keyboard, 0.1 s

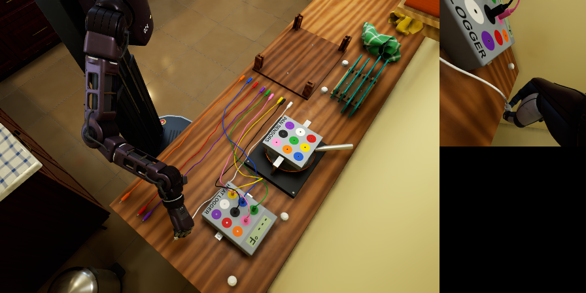R -141 865 135, -32 85 -41, 75 -5 -67, 3, tips 13 28 104, 13 50 105, 5 38 55, -8 34 49, -18 34 44. Base. Camera 942, -1 89 46, 100 2 0

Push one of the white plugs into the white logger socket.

> d4 r9 w5 i2 e1 l3 x3
